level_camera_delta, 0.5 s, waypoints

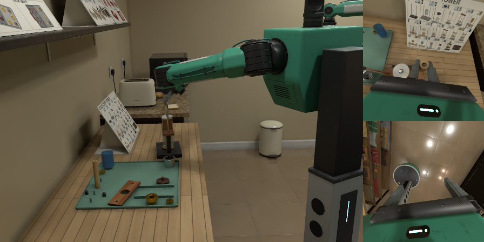R 755 207 1880, 0 100 0, 90 0 44, 110. L -100 430 1867, -70 71 6, 8 0 100, 21. Camera 1555, -1 29 96, 100 3 0

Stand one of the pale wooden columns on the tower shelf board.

R500500500500500500500 L500540500500500500491
